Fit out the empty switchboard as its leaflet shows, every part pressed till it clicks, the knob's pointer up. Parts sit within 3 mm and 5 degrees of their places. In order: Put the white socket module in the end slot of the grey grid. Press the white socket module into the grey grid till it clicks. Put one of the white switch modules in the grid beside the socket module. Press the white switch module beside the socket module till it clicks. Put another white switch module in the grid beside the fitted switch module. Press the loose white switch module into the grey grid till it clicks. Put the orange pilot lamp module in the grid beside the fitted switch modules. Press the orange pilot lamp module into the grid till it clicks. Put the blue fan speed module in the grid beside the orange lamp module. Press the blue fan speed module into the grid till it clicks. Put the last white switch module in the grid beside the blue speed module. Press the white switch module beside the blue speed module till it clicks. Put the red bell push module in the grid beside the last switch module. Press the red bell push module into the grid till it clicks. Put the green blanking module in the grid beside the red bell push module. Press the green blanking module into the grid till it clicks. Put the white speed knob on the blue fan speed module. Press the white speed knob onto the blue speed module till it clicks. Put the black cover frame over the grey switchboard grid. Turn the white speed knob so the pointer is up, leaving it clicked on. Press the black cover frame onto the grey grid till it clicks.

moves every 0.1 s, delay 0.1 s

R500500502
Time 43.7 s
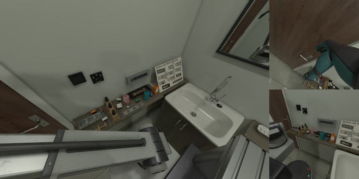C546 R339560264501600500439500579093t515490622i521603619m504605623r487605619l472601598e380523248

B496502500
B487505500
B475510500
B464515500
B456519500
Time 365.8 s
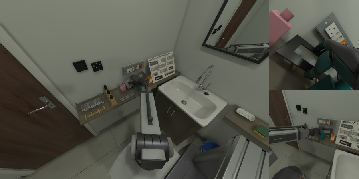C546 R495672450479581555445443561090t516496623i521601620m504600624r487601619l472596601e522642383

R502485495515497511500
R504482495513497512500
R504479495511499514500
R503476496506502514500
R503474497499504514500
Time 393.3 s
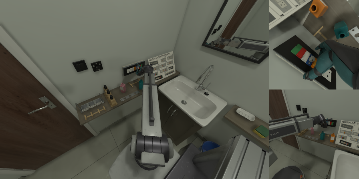C546 R507641464445501584506600502064t515491622i516603619m506538590r491532579l482532570e526614395

Rt500501500i499498501
Rt500505500i499495502
R498500502t500508500i499492502
Rt500510500i500491503
R498501503t500511500i500490502
Rt500511500i500492502
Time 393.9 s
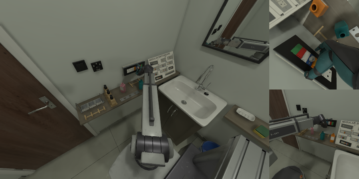C546 R507641465445501584506600502052t515498622i515595621m506536587r491532579l482533570e526614396

R499500501t500510499i500491501
Rt500508500i500491501
Rt500507500i500490501
Rt500505500i500490500
Rt500505500i500490500
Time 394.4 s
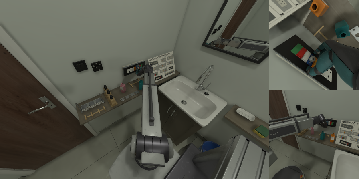C546 R506641465445501584506600502031t515513622i515581623m506536587r491532579l482533570e526614396

Rt500505500
Rt500507500i500496500
R498501501t500507500
R498502502t501504499i501490499m500500499r500499498
R498502502t502519494i503476494m500498496r500499496l501499497
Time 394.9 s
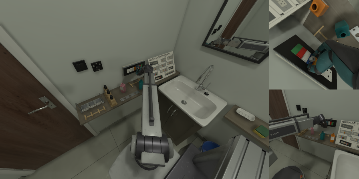C546 R506641465445501584506600502016t515522622i515570623m506536587r491532579l482533570e526614396

R498501502t500503500i500502500m500500501r500500499l500500501
Rt500502500i500497500m500500501
Rt502521494i503478494m500500499r500499498l501500500
Rt504536483i507461483m500498496r500499496l501499496
Rt506544476i510453475m500498496l502499496
